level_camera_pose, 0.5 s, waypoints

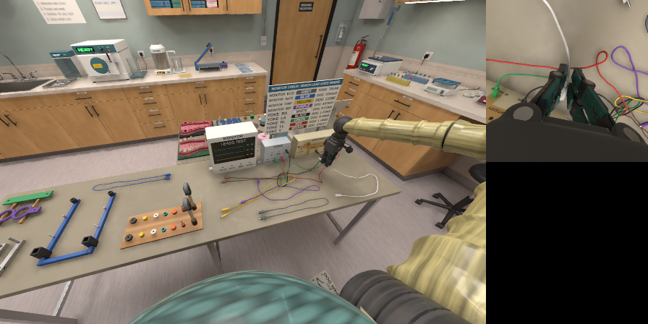R 462 619 679, -1 100 2, -87 0 -50, 11. Base. Head -16 42. Camera 1516, -1 67 74, 100 1 0
R615655420499600502413500450011 B500500500 E500500

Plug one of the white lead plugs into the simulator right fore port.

R609663435500600503403501474006 E501500
